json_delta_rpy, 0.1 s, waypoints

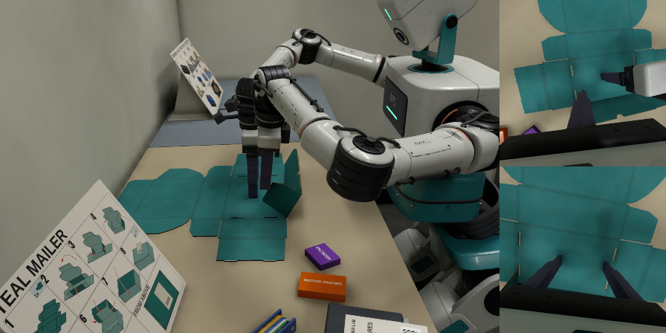R 492 -31 815, 2 0 -100, 1 -100 0, 100. L 456 113 889, 10 -18 -98, -1 -98 18, 0. Base. Camera 424 1029 1358, 7 -91 -42, -100 -5 -5

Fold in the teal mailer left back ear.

{"right": {"position": {"x": -3.6, "y": -0.7, "z": -13.1}, "rotation": {"roll": 0.2, "pitch": 0.6, "yaw": 0.4}}, "left": {"position": {"x": 47.7, "y": 64.6, "z": 15.0}, "rotation": {"roll": 2.2, "pitch": 5.7, "yaw": -0.5}}, "base": {"forward": -0.1, "left": 0.1, "turn_left": 0.0}}
